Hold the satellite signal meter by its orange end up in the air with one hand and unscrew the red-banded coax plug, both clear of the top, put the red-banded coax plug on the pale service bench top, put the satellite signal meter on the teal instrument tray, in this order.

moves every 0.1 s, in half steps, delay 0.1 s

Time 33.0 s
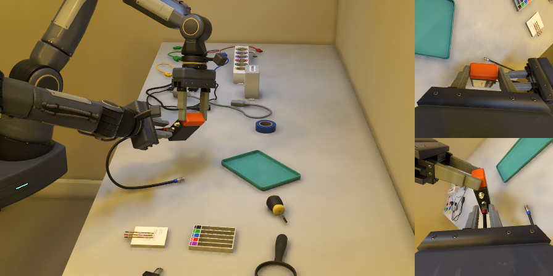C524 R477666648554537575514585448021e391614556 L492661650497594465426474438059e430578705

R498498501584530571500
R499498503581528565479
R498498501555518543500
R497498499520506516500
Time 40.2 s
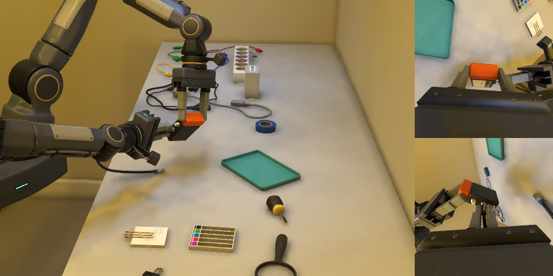C524 R477666648555524580479597485010e391621553 L492661650496594465426474438059e430578705

R497500499413468427500
R499500498415470428500
R499500498416470429500
R499500498415470428500
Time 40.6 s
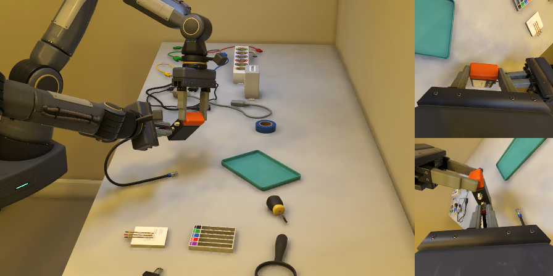C524 R477667648557544570534565432010e390605562 L492661650496594465426474438059e430578705

R497498499414470426500
R499498498415470428500
R499498498416470429500
R499498498416470429500e492460566
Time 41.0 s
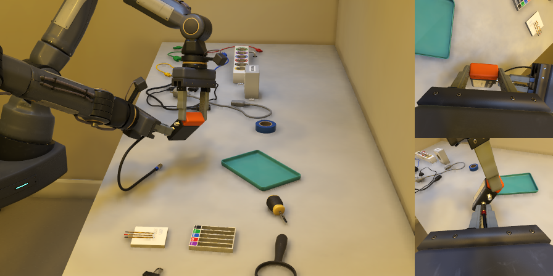C524 R477667648571549551567477430010e388595572 L492661650496594465426474438059e430578705

R499496498417472431500
R498496501415470430500
R498496501415470430500
R497496499414470428500
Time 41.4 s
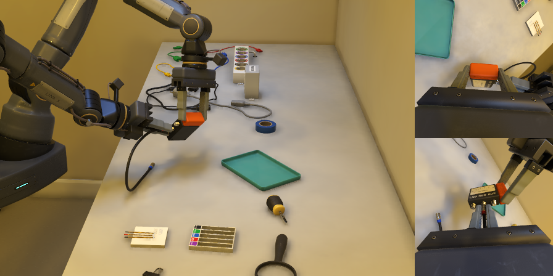C524 R477667647582539541552420471010e386589589 L492661650496594465426474438059e430578705

R495494498415470430500
R495494498414470428500e502510576
R496496500434478445500
R496496500467490472500
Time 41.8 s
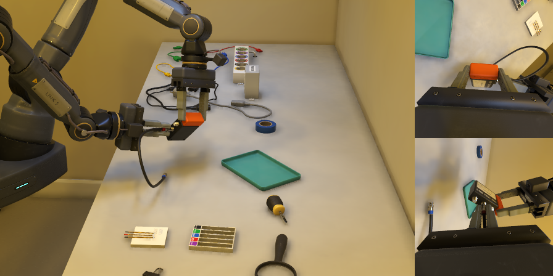C524 R477666647589517542500408539010e387590603 L492661650496594465426473438059e430578705

hold
R495498498
R496500500503500501500
hold
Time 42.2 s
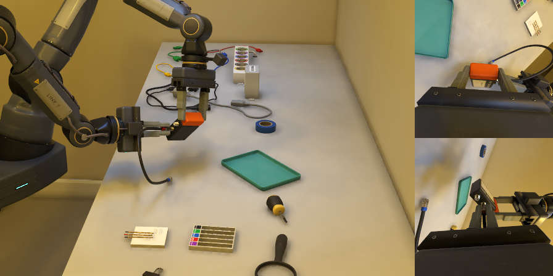C524 R477666647589516543496410543010e386590604 L492661650495593465426473438059e430578705

hold
hold
hold
hold
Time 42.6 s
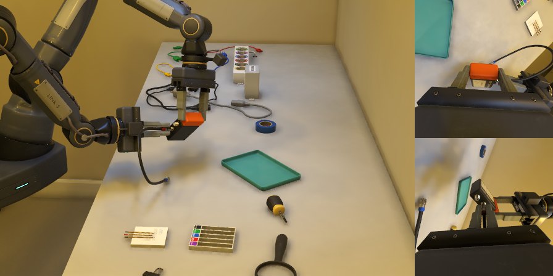C524 R477666647589516543496410543010e387590604 L492661650495594465426473438059e430578705

R495498498503500501511
hold
hold
hold
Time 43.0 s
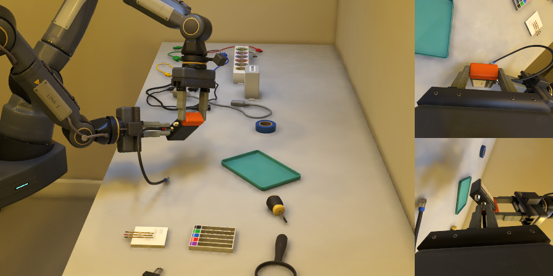C524 R477666647589516543496410542010e387590604 L492661650495594465426473438059e430578705

hold
R499500498
R499500498520508516500
R500502500552518545500
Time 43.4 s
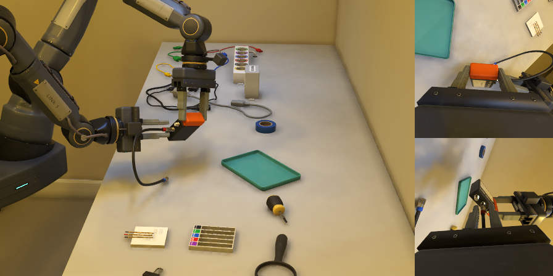C524 R477666647589516543497409541021e387590603 L492661650497594465426474438059e430578705

R500500500578526565500e495488437
R497500499586530572500
R496502500585528572500
R496500502584528571500
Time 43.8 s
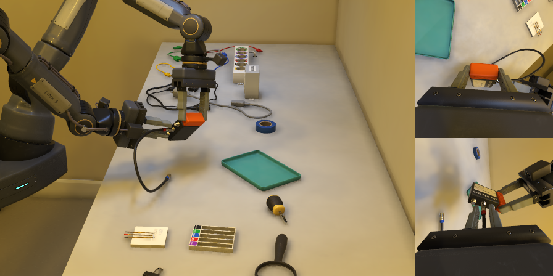C524 R477666647585535540543411484021e386589588 L492661650497594465426474438059e430578705

R497498499586530572500
R496498502586530572500
R496500500587528573500
R495500503585528570500
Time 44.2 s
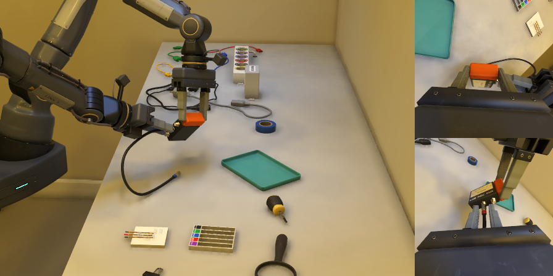C524 R477667647572549550567471431021e387595572 L492661650497594465426474438059e430578705

R496498502585530570500
R495498503586528572500
R496498502585528570500e511560449
R496498502584528568500
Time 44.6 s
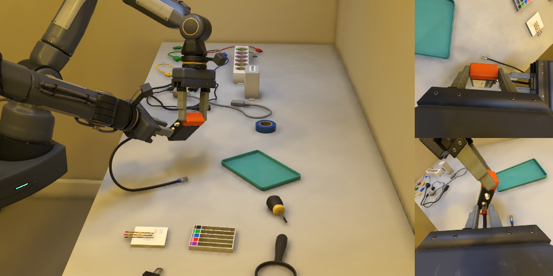C524 R476667648558546567544551426021e390606561 L492661650497594465426474438059e430578705

R496496502585530570500
R498496501584530571500
R499498503584528571500
R499498503586530572500e501600456
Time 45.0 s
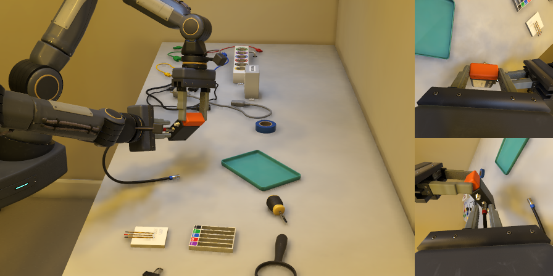C524 R477666648554529579491595471021e391620553 L492661650497594465426474438059e430578705

R500496500565524553479
R497498499532512526500
R496498502507502505500
hold
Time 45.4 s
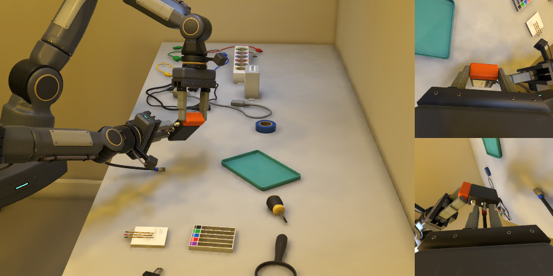C524 R477666648558516580459591511021e391632548 L492661650497594465426474438059e430578705

hold
R497498499
hold
hold
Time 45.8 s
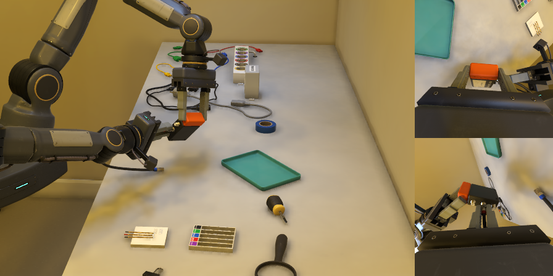C524 R477666648558516580459591511010e391632548 L492661650497594465426474438059e430578705

R496498500482494483500
R496500500448482455500
R496500502422474435500
R498500501415470430500
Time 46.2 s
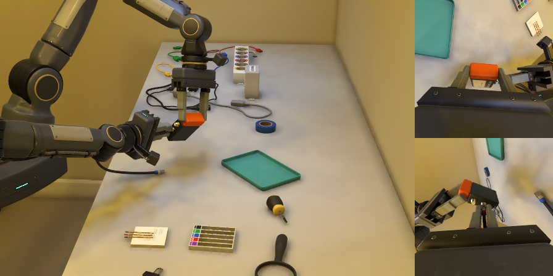C524 R477666648555524580479597485010e391621553 L492661650496594465426474438059e430578705

R497500499414470428500
R498500496414470426500
R498500496415470428500
R499500498415470428500
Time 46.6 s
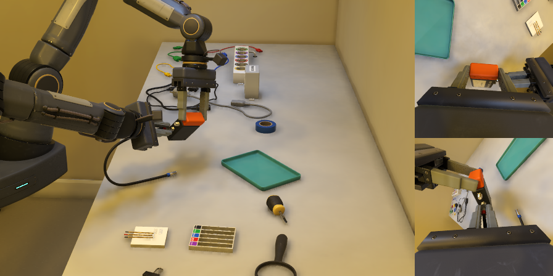C524 R477667648557543570535564432010e390605562 L492661650496594465426474438059e430578705

R499498498415470428500
R499498498415470428500
R499498498416472429500e491456559
R499496498415470430500
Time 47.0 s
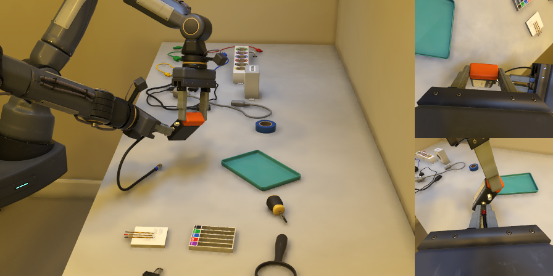C524 R477667648569549553566488426010e388595573 L492661650496594465426474438059e430578705

R497496499415470430500
R497496499416470429500
R497496499414470428500e496480584
R497494499415470430500
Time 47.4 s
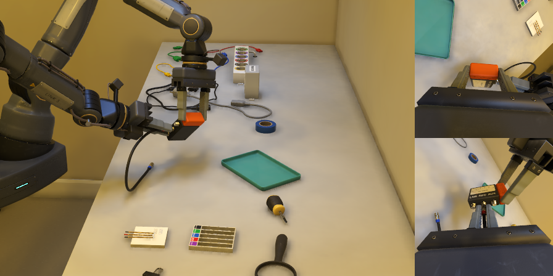C524 R477667647583538541552420471010e386589589 L492661650496594465426474438059e430578705

R496494500416470429500e499500582
R495496498417472431500
R493496499433478443500
R496496500468490474500
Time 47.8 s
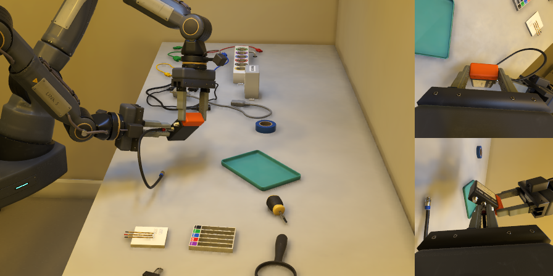C524 R477666647589519542504406534010e386590604 L492661650496594465426473438059e430578705

hold
R495498498500500500500
hold
hold
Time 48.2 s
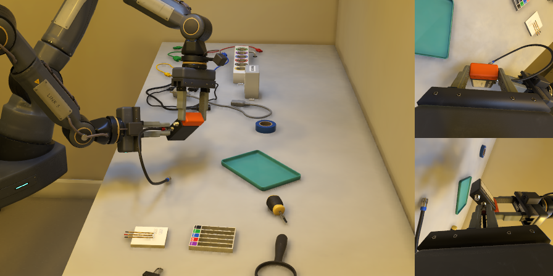C524 R477666647589516543496410543010e386590605 L492661650495593465426473438059e430578705

hold
hold
hold
hold
